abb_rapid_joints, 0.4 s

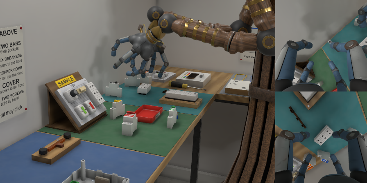R joints -49 15 5 90 -1 -99 18, 506 176 103, 7 7 -99, 90 42 10, 109, tips 0 -64 179, 64 0 179, 0 65 179, -64 0 179. L joints 10 -32 6 132 -1 -53 98, 482 379 179, 71 23 -67, 34 -94 4, 88, tips 0 54 179, 54 0 179, 0 -54 179, -54 0 179. Torso joints 578. Camera -685 1543 526, 65 -71 -28, -73 -68 3
T_ROB_R: MoveAbsJ [-48.8,15.0,5.5,90.5,-1.3,-99.4,18.4], vmax, fine, tool0;
T_ROB_R: g_MoveTo 109.2;
T_ROB_R: Set_thumb [0.0,-64.1,178.8];
T_ROB_R: Set_index [64.2,0.0,178.8];
T_ROB_R: Set_middle [0.0,64.7,178.8];
T_ROB_R: Set_ring [-64.2,0.0,178.8];
T_ROB_L: MoveAbsJ [9.7,-32.0,5.7,132.4,-0.6,-52.5,97.5], vmax, fine, tool0;
T_ROB_L: g_MoveTo 88.1;
T_ROB_L: Set_thumb [0.0,53.7,179.1];
T_ROB_L: Set_index [53.6,0.2,178.9];
T_ROB_L: Set_middle [-0.1,-54.0,179.1];
T_ROB_L: Set_ring [-53.7,0.0,178.9];
Set_torso [578.3];

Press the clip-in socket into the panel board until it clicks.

T_ROB_R: MoveAbsJ [-49.3,20.6,4.7,77.2,-1.5,-96.9,17.3], vmax, fine, tool0;
T_ROB_R: g_MoveTo 109.3;
T_ROB_R: Set_thumb [0.0,-64.6,179.0];
T_ROB_R: Set_index [64.8,0.0,179.4];
T_ROB_R: Set_middle [0.0,64.8,179.4];
T_ROB_R: Set_ring [-64.8,0.0,179.4];
T_ROB_L: MoveAbsJ [9.2,-32.9,8.9,132.9,-3.5,-52.7,101.3], vmax, fine, tool0;
T_ROB_L: g_MoveTo 87.9;
T_ROB_L: Set_thumb [0.0,53.3,179.0];
T_ROB_L: Set_index [54.2,0.2,178.8];
T_ROB_L: Set_middle [0.0,-54.1,179.1];
T_ROB_L: Set_ring [-53.8,0.0,178.8];
